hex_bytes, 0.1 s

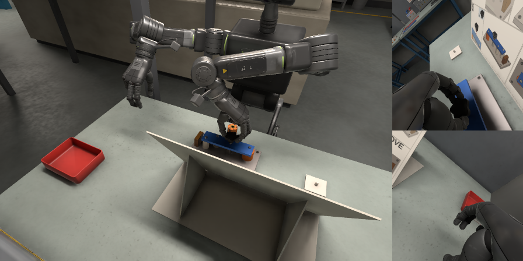R -176 434 627, 0 100 0, -44 0 -90, 54, tips 15 12 125, 23 81 125, 6 81 125, -10 40 66, -22 39 60. L 115 480 496, 0 100 0, -93 0 36, 29, tips 15 -26 124, 24 -69 125, 6 -69 125, -10 -43 56, -22 -42 51. Base. Camera 1426, 1 68 73, 100 -1 0

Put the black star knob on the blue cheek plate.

8008008008008008006EA800800800800800800800800800800800800800800800806801807800800800DC2800800800800800800800800800800800800800800800800800800
